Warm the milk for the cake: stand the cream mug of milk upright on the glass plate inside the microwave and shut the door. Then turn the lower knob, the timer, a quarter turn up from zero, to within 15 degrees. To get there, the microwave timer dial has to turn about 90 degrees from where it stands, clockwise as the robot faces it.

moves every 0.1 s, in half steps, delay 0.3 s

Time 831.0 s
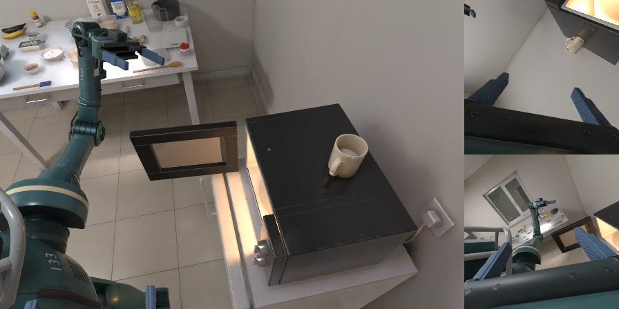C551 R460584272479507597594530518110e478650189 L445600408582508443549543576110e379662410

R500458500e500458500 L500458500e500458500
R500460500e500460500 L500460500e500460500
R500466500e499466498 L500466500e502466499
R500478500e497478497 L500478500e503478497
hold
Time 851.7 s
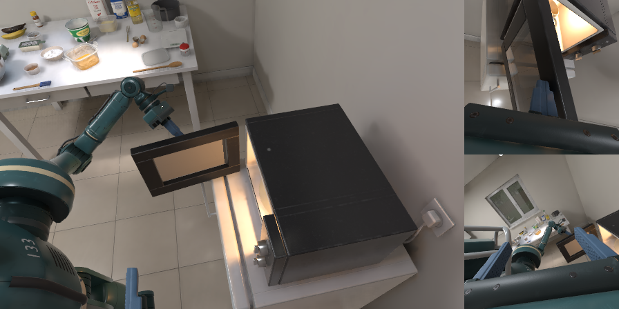C551 R460568272479507597594530518110e478633189 L455672405562565456485455412000e368675393

L543500437499510498500
L549498443
L553498446
L557500451
L559500459500498500500
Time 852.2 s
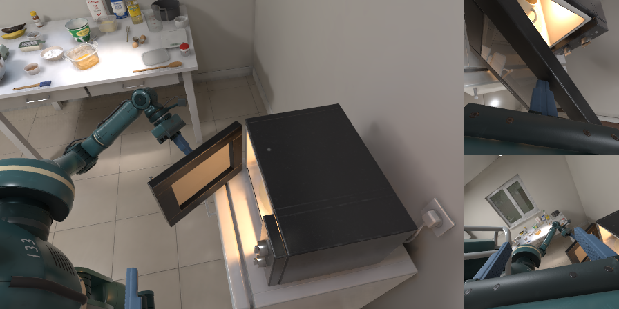C551 R460568272479507597594530518110e478633189 L464672388557565450475455414000e372675393

L562500466498496501500
L564500472499492498500
L562500477499490498500
L559498480499490498500
L555498488500488500500
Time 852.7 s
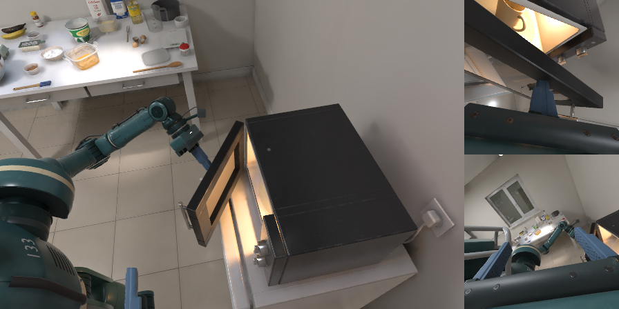C551 R460568272479507597594530518110e478633189 L478672377557565450476455414000e382673396

L550500492500488500500
L545500496499488498500
L540500498499488498500
L536500500500490500500
L532498501500490500500
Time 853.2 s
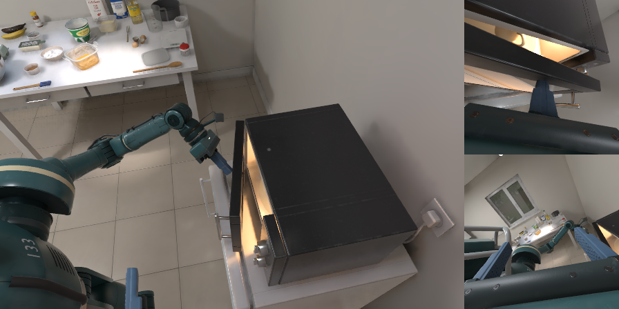C551 R460568272479507597594530518110e478633189 L494672373562565456485455412000e394673396

L526500501500492500500
L520500501500494500500
L513500501500496500500
hold
hold
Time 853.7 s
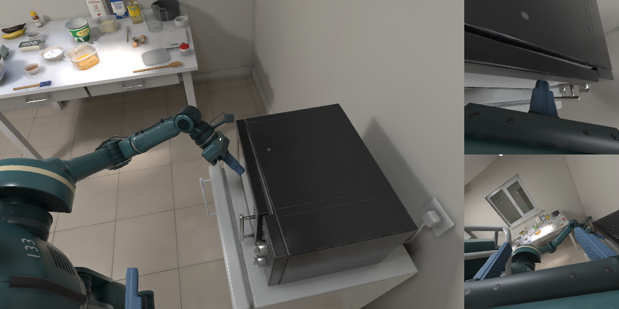C551 R460568272479507597594530518110e478633189 L503672372566565462492455411000e401673395

hold
L482492502500500500540
L463484505500500500540
L444478506502500499540
L435478503504500499540
L443490489509500497540
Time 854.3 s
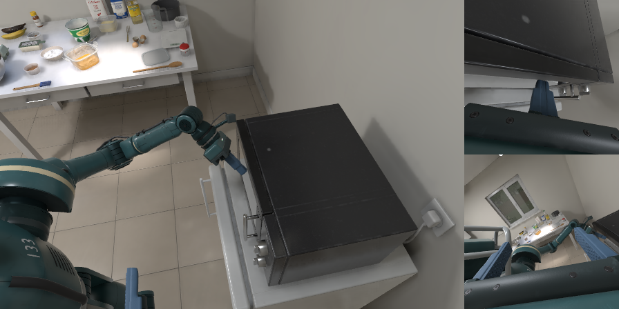C551 R460568272479507597594530518110e478633189 L503671373566565462494455411000e401673395

L459510475518500496536
L478538453528500494500
L490558433538500492500
L497572418543500490500e495538470
L498576413546500487500e506550457
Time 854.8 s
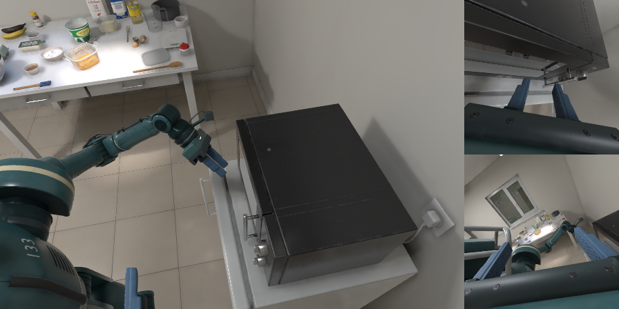C551 R460568272479507597594530518110e478633189 L489668371568566467493462408044e388672397

L501578410549500484500e509560443
L506574412551500481500
L514566416551500477500
L520558422549502471500
L528550430550502467500
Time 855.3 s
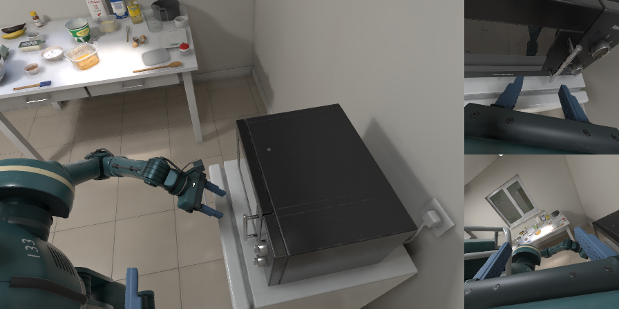C551 R460568272479507597594530518110e478633189 L487687351575566493491500400062e388683388

L531540440546502464500
L537534444546504462500
L540526451541506461500e507518455
L539522456539506462500e517514464
L535520462534506464500
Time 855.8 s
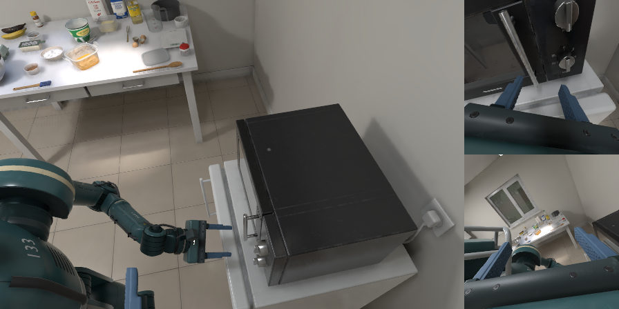C551 R460568272479507597594530518110e478633189 L493701331590541517497545411062e388696368

L525516469526506473500
L516508479517504483500
L507502491509502490500
hold
hold
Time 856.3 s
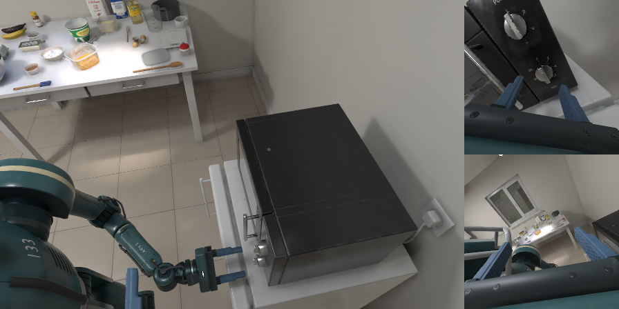C551 R460568272479507597594530518110e478633189 L502707319598504520511569429062e392700358

L501500502
L503500503
L517500506499498503500
L533498509
L542498510
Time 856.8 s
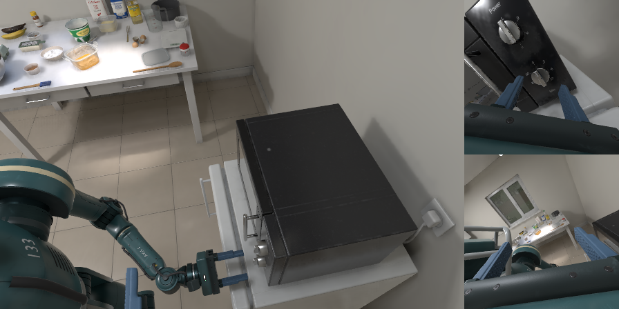C551 R460568272479507597594530518110e478633189 L503707318598499519514572432062e393700357

L540500511
L538500510
L530500506
L518498504
L507500502
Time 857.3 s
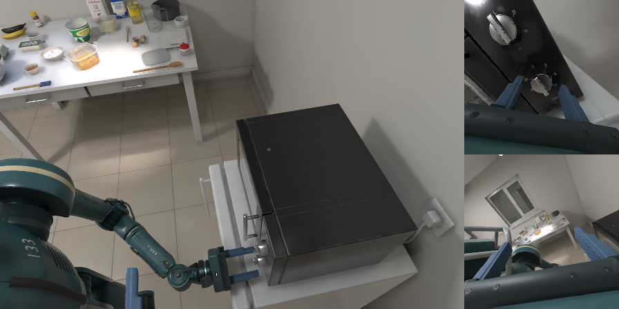C551 R460568272479507597594530518110e478633189 L512707320598500520514572431062e398700356

hold
L500500500500500500460
L499500498500500500460
L499500498500500500460
L500500500500500500460
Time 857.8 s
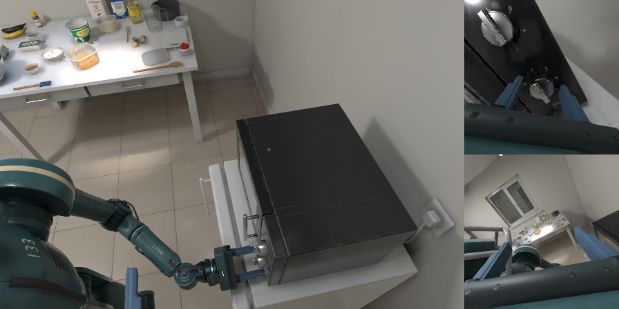C551 R460568272479507597594530518110e478633189 L515707321598500520514572431061e402700355

L500502500501500502461
hold
hold
hold
hold
L500502500525500506500
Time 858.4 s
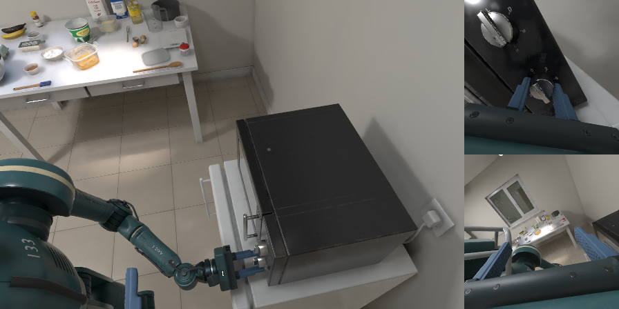C551 R460568272479507597594530518110e478633189 L515706320598500520514572432039e402700355

L500502500555500512500
L500502500579500518500e514490520
L500502500593500521500
L500502500599502521500
L500502500600502523500
L500502500602500522500
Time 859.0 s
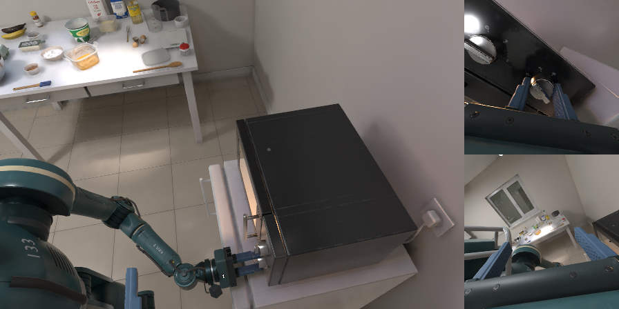C551 R460568272479507597594530518110e478633189 L515706321598500520506595468039e403699357

L500502500598500524500e521486518
L500502500586500519500
L500502500568498516500
L500502500540498509500
hold
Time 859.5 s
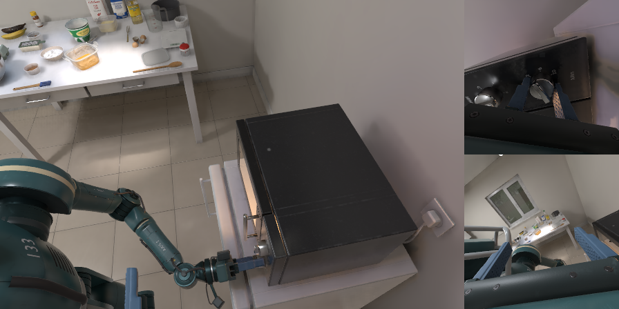C551 R460568272479507597594530518110e478633189 L515706321598500519489583555039e408696362

hold
L500502500499500503500
hold
hold
hold
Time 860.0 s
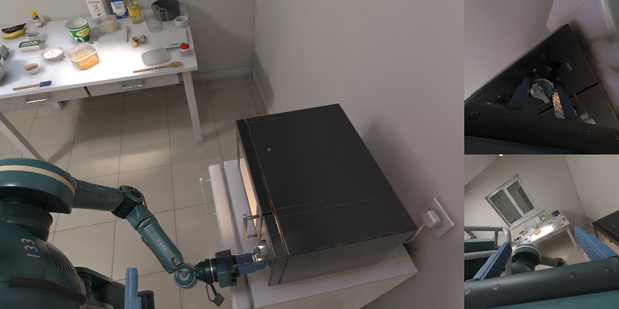C551 R460568272479507597594530518110e478633189 L515706320598499519486566574039e410694364

hold
hold
L500502500498498501519
hold
hold
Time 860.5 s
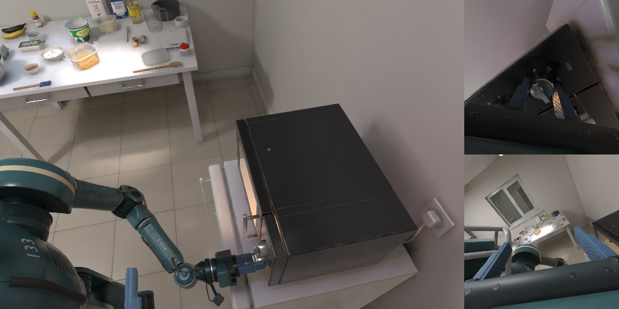C551 R460568272479507597594530518110e478633189 L515706320598500519486566574039e410694364

L500498500498500501500
hold
hold
L493500498
L476500494
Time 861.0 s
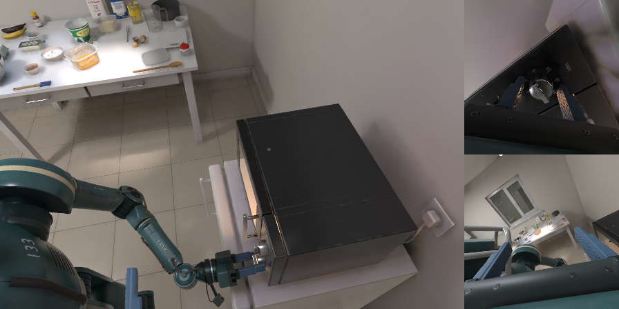C551 R460568272479507597594530518110e478633189 L515707320598500520485566573058e410694363

L455502487498500501526
L431502481
L416502475
L414502474e453508507
L425502476e463506505
